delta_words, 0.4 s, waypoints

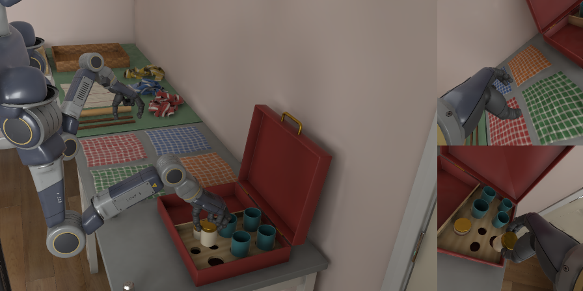R 17 789 999, -1 100 0, 96 0 27, 39, tips 15 18 124, 24 72 125, 6 74 126, -10 42 56, -22 42 51. L -300 690 1503, 0 100 0, -92 0 -39, 69, tips 14 -5 124, 24 -88 126, 7 -89 125, -10 -40 66, -21 -39 60. Base. Camera 952, 3 47 88, 100 -5 0

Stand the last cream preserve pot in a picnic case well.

R right 21 down 36 away 1 cw 4 tipright 1 close 15t501512498i499495499m500494499r500500500l501499501 L right 0i500500500m500500500r500500500l500500500
